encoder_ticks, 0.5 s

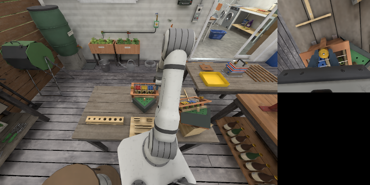R joints 25 33 109 0 37 96, 521 -215 151, 1 -1 -100, -86 51 -1, 27. Torso joints 562. Base. Head -17 50. Camera -3 127 789, 62 -19 -76, -29 -96 0
2332,2428,3290,2045,2467,3137,27,562,0,0,2048,1853,2614

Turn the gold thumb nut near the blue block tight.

2332,2426,3290,2045,2469,3137,37,562,0,0,2048,1853,2613
